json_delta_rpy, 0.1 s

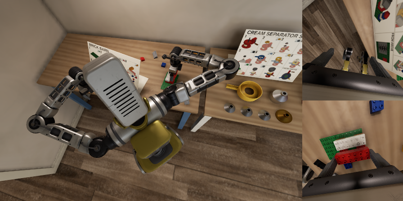R 237 -397 74, 0 0 -100, 54 -84 0, 95. L 386 120 169, 0 0 -100, 0 -100 0, 110. Base. Camera -174 -6 907, 37 -15 -92, -57 -82 -10

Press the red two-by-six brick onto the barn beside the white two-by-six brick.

{"right": {"position": {"x": 0.0, "y": -0.2, "z": -7.1}, "rotation": {"roll": 0.0, "pitch": 0.0, "yaw": 0.5}, "grip": 0.77}}
